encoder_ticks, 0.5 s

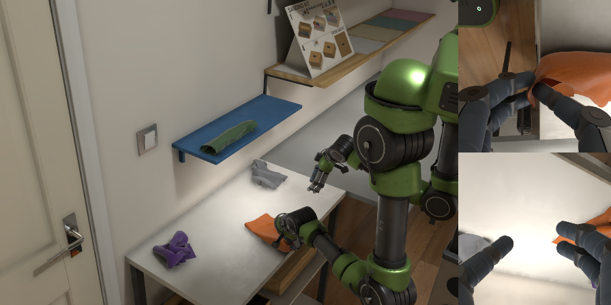R joints -2 -13 119 -28 -69 -112, 483 -235 136, 32 16 -93, -54 84 -4, 44, tips 0 -31 145, 12 30 146, -12 30 146. L joints -24 -18 108 6 -40 -154, 405 14 56, 5 -43 -90, 100 -6 8, 0, tips 0 6 143, 12 -8 145, -12 -7 145. Torso joints 715. Camera -189 1071 1093, 55 -67 -50, -76 -64 1
2026,1901,3404,1728,1265,774,44,0,-31,145,12,30,146,-12,30,146,1780,1846,3275,2116,1593,296,0,0,6,143,12,-8,145,-12,-7,145,715

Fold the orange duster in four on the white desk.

1902,2054,3220,1591,1039,936,45,0,-31,145,12,30,146,-12,30,146,1698,1802,3323,2048,1592,383,0,0,0,141,12,-3,143,-12,-3,143,715
